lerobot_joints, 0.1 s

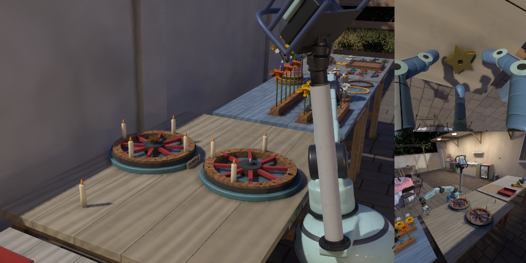R joints 79 60 39 11 79 18, 119 -678 40, 0 0 -100, -15 -99 0, 70, tips 0 -43 147, 37 22 147, -37 21 146. Torso joints 158. Base. Camera -270 1341 753, 45 -83 -34, -88 -48 1
{"j1.pos": 79.0, "j2.pos": 60.0, "j3.pos": 39.3, "j4.pos": 11.5, "j5.pos": 78.7, "j6.pos": 17.6, "grip.pos": 49, "thumb_x.pos": 0.0, "thumb_y.pos": -42.7, "thumb_z.pos": 146.9, "index_x.pos": 37.2, "index_y.pos": 21.7, "index_z.pos": 147.0, "middle_x.pos": -37.3, "middle_y.pos": 21.2, "middle_z.pos": 146.5, "t1.pos": 158.1, "forward.pos": 0.0, "left.pos": 0.0, "turn_left.pos": 0.0}

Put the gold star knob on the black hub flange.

{"j1.pos": 78.9, "j2.pos": 60.4, "j3.pos": 40.0, "j4.pos": 11.5, "j5.pos": 77.5, "j6.pos": 24.4, "grip.pos": 49, "thumb_x.pos": 0.0, "thumb_y.pos": -42.8, "thumb_z.pos": 146.8, "index_x.pos": 37.3, "index_y.pos": 21.7, "index_z.pos": 147.0, "middle_x.pos": -37.5, "middle_y.pos": 21.2, "middle_z.pos": 146.4, "t1.pos": 158.1, "forward.pos": -0.1, "left.pos": 0.1, "turn_left.pos": 0.0}
